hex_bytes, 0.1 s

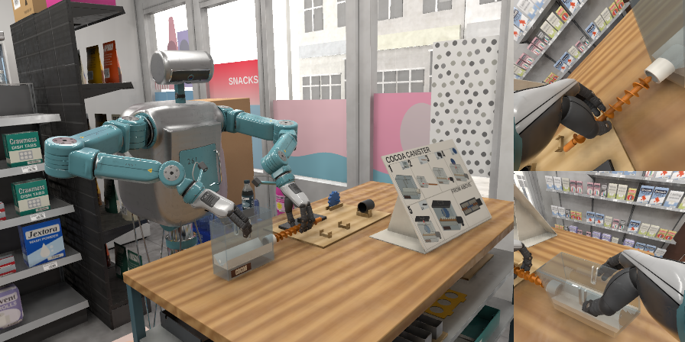R -71 373 1045, 40 83 39, 69 0 -72, 58, tips 15 11 124, 21 84 125, 4 84 125. L 106 442 1212, 0 100 0, -69 0 72, 21, tips 15 -29 124, 21 -64 125, 4 -65 125. Base. Camera 493, -1 21 98, 100 5 0

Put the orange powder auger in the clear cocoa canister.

8008008008008008008D580080080080080080080080080081D804802800800800F08800800800800800800800800800800800800
